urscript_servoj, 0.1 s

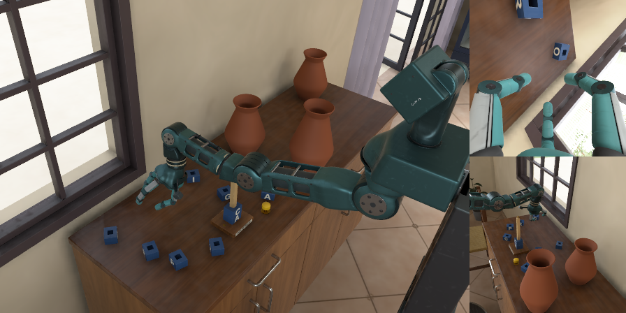R joints -4 68 34 11 -109 -24, 722 125 114, 45 45 -77, 75 29 60, 64, tips 0 -41 152, 35 20 152, -35 20 152. Torso joints 656. Base. Camera -46 841 1094, 42 -67 -61, -82 -56 5
servoj([-0.0684, 1.1865, 0.5907, 0.1852, -1.9022, -0.4146])
rq_move(144)
set_thumb([0.000, -0.041, 0.152])
set_index([0.035, 0.020, 0.152])
set_middle([-0.035, 0.020, 0.152])
set_torso([0.656])
set_base([0.000, 0.000, 0.0000])

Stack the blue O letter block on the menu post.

servoj([-0.1243, 1.1700, 0.6472, 0.0135, -1.8576, -0.6211])
set_thumb([0.000, -0.040, 0.152])
